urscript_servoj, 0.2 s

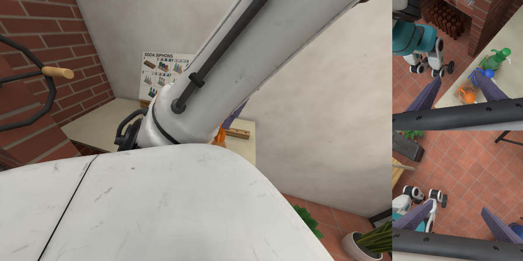R joints 18 109 14 128 -55 102 -138, 264 -352 298, 0 0 -100, 0 -100 0, 128. L joints 145 -14 117 108 16 89 -49, 213 415 311, -47 -15 -87, -33 95 1, 88. Torso joints 311. Base. Head 79 38. Camera 86 84 532, 15 77 -62, 98 -19 0
servoj([0.3114, 1.9016, 0.2454, 2.2414, -0.9569, 1.7855, -2.4153]) # right
rq_move(0) # right
servoj([2.5280, -0.2395, 2.0362, 1.8885, 0.2807, 1.5596, -0.8525]) # left
rq_move(80) # left
set_torso([0.311])
set_base([0.000, 0.000, 0.0000])
set_head([1.3801, 0.6689])

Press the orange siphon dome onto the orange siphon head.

servoj([0.3122, 1.9000, 0.2444, 2.2422, -0.9581, 1.7847, -2.4147]) # right
servoj([2.5352, -0.2551, 2.0344, 1.9127, 0.2772, 1.5596, -0.8573]) # left
rq_move(73) # left
set_base([0.000, 0.000, 0.0004])
